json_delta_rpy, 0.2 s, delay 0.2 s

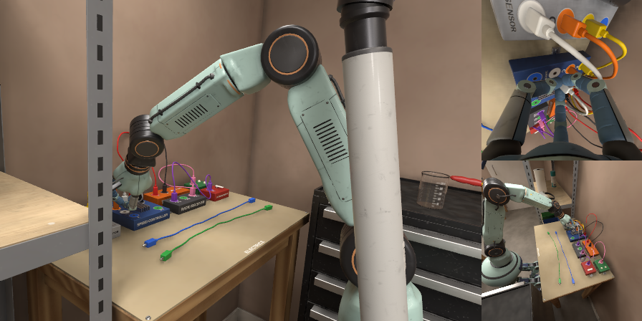R 582 61 63, 58 -23 -78, 73 -29 62, 6, tips 0 -7 143, 10 2 144, -14 4 146. Base. Camera -112 595 356, 53 -83 -19, -83 -55 8

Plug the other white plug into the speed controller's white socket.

{"arm": {"position": {"x": -1.7, "y": 1.0, "z": -3.9}, "rotation": {"roll": 1.0, "pitch": -3.5, "yaw": 0.1}, "grip": 0.00}}
